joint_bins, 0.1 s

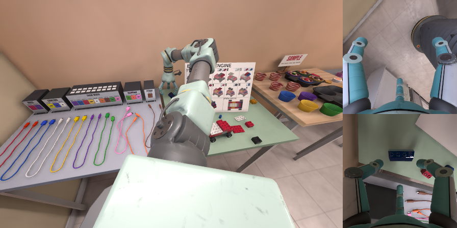R joints 46 107 -74 68 -92 84 14, 176 -767 58, 0 1 -100, -19 98 1, 82, tips 0 -49 147, 43 24 147, -42 24 146. L joints 129 86 -95 130 -126 149 -87, 269 407 231, 0 0 -100, 26 -97 0, 142, tips 0 82 147, 71 -41 147, -71 -41 147. Torso joints 270. Base. Head -80 45. Camera 36 -82 528, 12 -69 -71, -98 -17 0

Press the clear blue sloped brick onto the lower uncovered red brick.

128 127 126 127 129 127 127 147 128 128 128 128 128 128 128 128 128 128 128 128 128 128 128 128 255 128 128 128 128 128 128 128 128 128 128 128 128 128 128 128
